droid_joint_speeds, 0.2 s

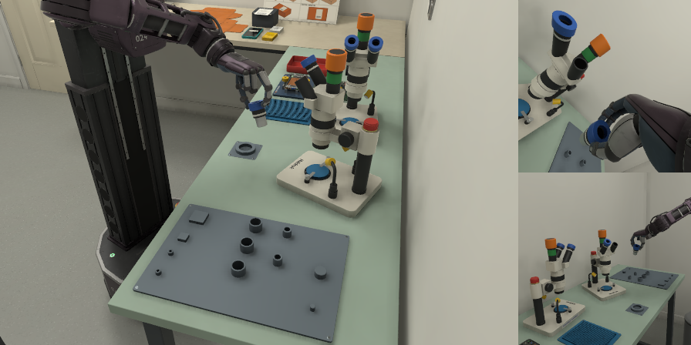R joints 112 36 -120 119 32 -69 92, 560 -92 252, 39 -15 -91, 91 17 37, 30, tips 13 17 104, 20 60 105, 5 60 105, -9 35 47, -18 35 43. Torso joints 691. Base. Camera 1045 -743 651, -48 65 -59, 81 59 0

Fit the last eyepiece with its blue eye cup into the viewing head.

[0.19, -0.24, 0.12, 0.28, -0.25, -0.12, -0.03, 0.81, 0.000, 0.000, 0.000, 0.000, 0.000, 0.000, 0.000, 0.000, 0.000, 0.000, 0.000, 0.000, 0.000, 0.000, 0.000, -0.003, 0.000, 0.000, 0.00]
